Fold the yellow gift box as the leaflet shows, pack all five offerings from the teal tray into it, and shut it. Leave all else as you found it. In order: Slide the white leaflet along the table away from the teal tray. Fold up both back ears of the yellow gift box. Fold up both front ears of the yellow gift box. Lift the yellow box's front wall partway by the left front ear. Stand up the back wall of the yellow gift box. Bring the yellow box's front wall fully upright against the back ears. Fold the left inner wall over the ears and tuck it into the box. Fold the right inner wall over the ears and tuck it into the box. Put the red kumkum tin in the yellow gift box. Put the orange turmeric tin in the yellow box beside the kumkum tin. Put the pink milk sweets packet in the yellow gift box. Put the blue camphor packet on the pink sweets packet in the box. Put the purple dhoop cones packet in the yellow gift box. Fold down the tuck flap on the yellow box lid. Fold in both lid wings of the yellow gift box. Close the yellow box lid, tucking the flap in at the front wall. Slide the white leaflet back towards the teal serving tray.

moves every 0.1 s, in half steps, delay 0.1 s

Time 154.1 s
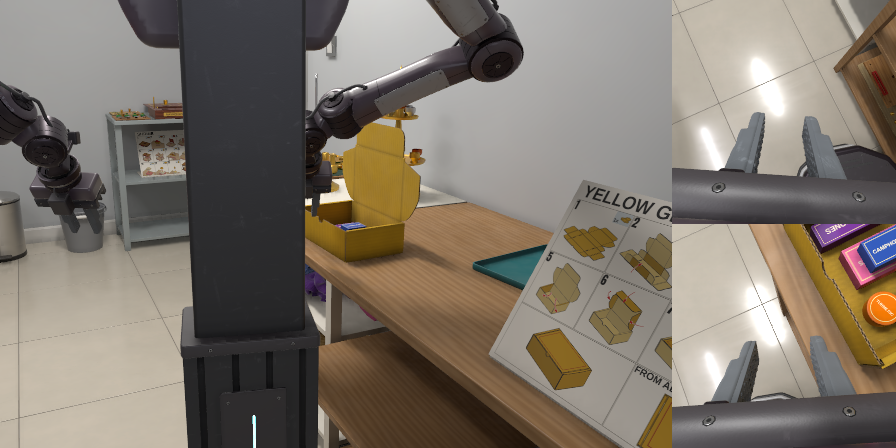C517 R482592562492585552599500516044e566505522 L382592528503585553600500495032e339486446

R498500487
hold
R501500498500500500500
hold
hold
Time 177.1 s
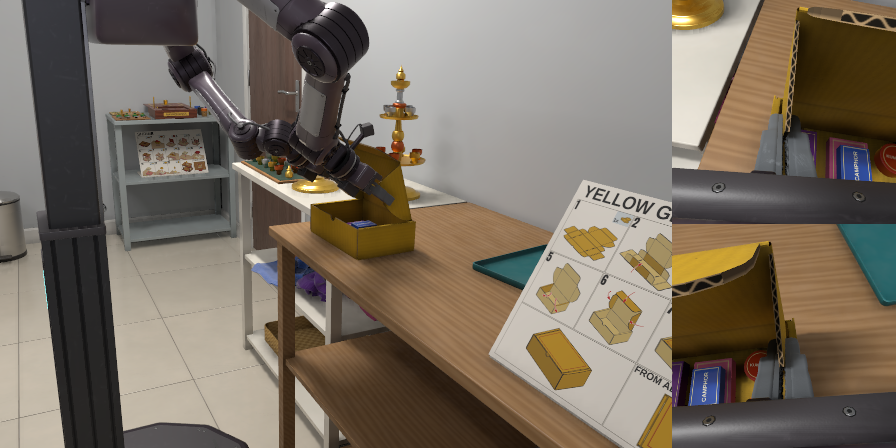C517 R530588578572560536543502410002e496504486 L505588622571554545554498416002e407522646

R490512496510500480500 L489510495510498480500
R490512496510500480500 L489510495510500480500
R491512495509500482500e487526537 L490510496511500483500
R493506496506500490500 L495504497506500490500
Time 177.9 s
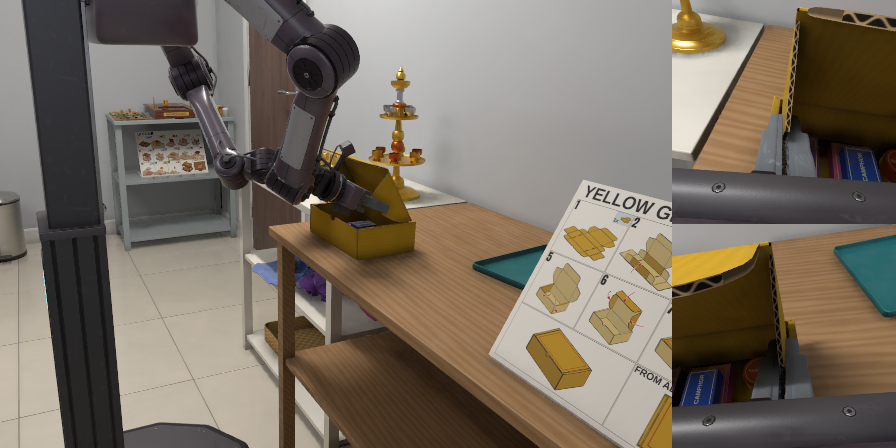C517 R528592577581541541544504410002e494511495 L503592621580535549553497415002e409527636

hold
L499498502
L501498503
hold
R497500501501500498500
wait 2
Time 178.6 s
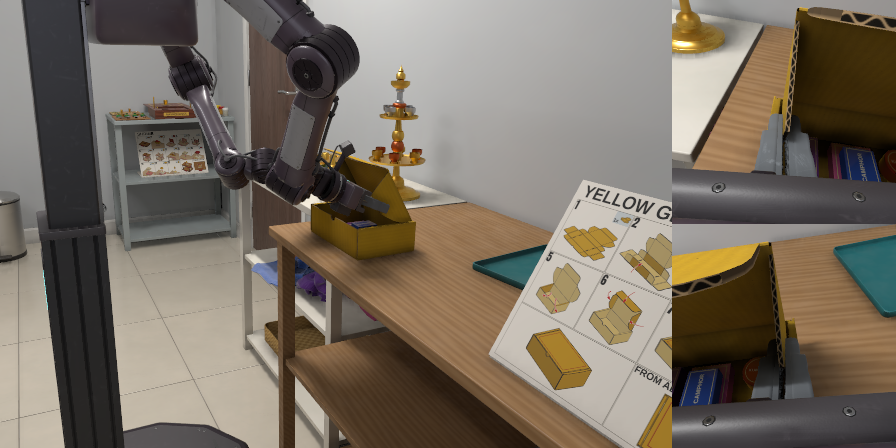C517 R528592577581541541544504410002e493511496 L504592621580535549553497415002e409527636

R497500501500500500522
L497498501
hold
hold
R497498501
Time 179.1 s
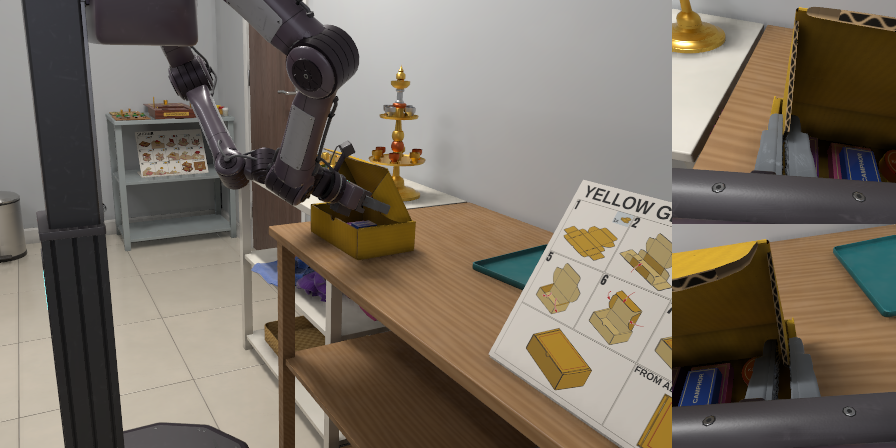C517 R528592577581541541543503410016e493511496 L504592621580535549553497416002e409526637

hold
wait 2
R479488489
R447472472e486508473
R443468455494496499526e481508448
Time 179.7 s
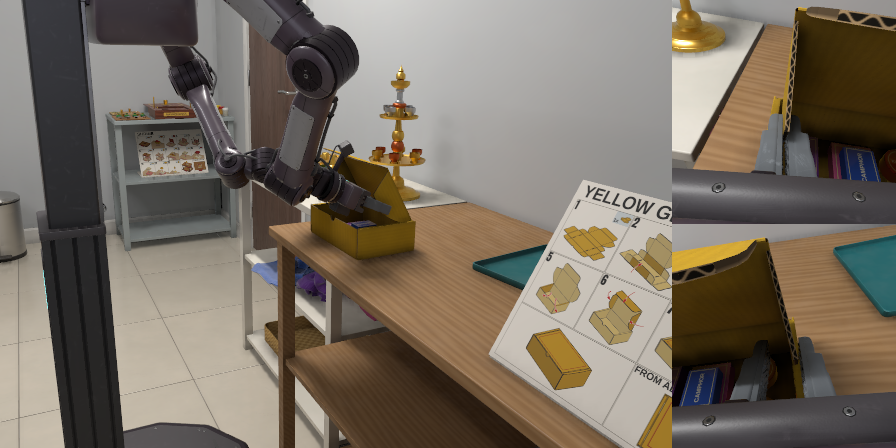C517 R525590575581541541544504410024e492512493 L504592621580536549553497415002e409526637

R473476445484488495500e490488433
R503484446476480492500
R519486451472476492500
R520478463471476494500
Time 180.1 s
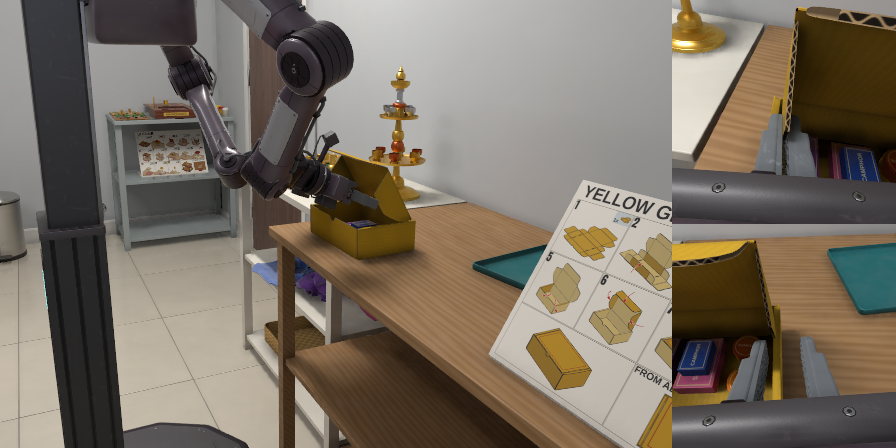C517 R520586565579544543551493414035e492509482 L503591621580535549553497416002e409526637

R515464479471478494500
R513452494471478494500
R511444505471478494500
R513438510473478495500
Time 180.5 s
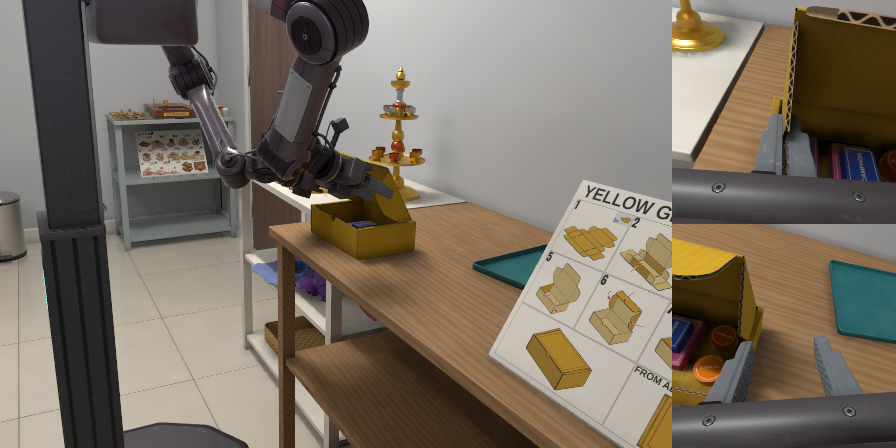C517 R525579560573550546564472428050e496496472 L504592621580535549553497416002e409526637

R513438513473478495500e510436469
R513438513471476494500e507442474
R511440512471476494500e502444473
R507444516473478495500e501454479
